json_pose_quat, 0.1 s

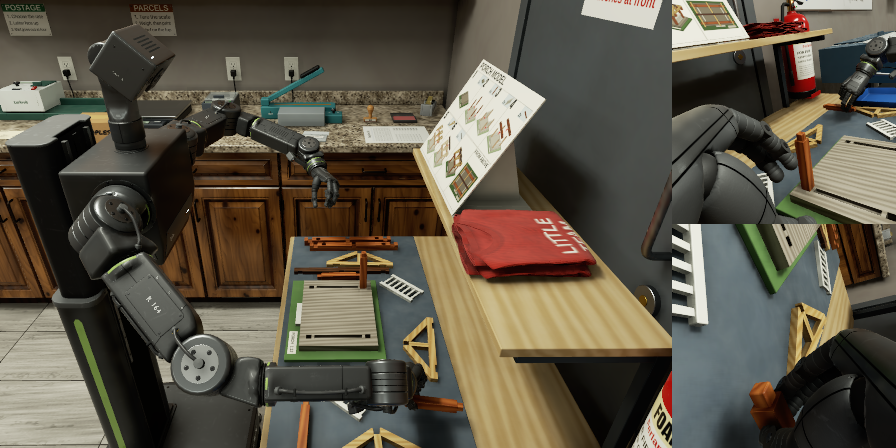R 636 -303 59, 44 0 -90, 5 100 2, 14, tips 11 27 104, 17 54 107, 4 54 105, -8 34 56, -18 33 50. L 444 256 207, -13 -64 -76, -77 55 -32, 34, tips 12 -16 104, 20 -63 105, 5 -63 105, -8 -33 55, -18 -33 50. Base. Camera 481 -918 812, 0 87 -50, 100 0 0
{"right": {"position": [0.636, -0.303, 0.059], "rotation": [0.225, 0.026, 0.974, 0.007], "gripper": 0.014, "thumb": [0.011, 0.027, 0.104], "index": [0.017, 0.054, 0.107], "middle": [0.004, 0.054, 0.105], "ring": [-0.008, 0.034, 0.056], "little": [-0.018, 0.033, 0.050]}, "left": {"position": [0.444, 0.256, 0.207], "rotation": [0.203, 0.385, -0.855, 0.281], "gripper": 0.034, "thumb": [0.012, -0.016, 0.104], "index": [0.020, -0.063, 0.105], "middle": [0.005, -0.063, 0.105], "ring": [-0.008, -0.033, 0.055], "little": [-0.018, -0.033, 0.050]}, "base": [0.000, 0.000, 0.000]}

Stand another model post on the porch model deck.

{"right": {"position": [0.634, -0.298, 0.067], "rotation": [0.180, 0.085, 0.979, 0.045], "gripper": 0.000, "thumb": [0.012, 0.037, 0.101], "index": [0.017, 0.050, 0.106], "middle": [0.004, 0.048, 0.103], "ring": [-0.008, 0.034, 0.055]}, "left": {"thumb": [0.012, -0.016, 0.105], "index": [0.021, -0.063, 0.105], "ring": [-0.009, -0.034, 0.055]}}
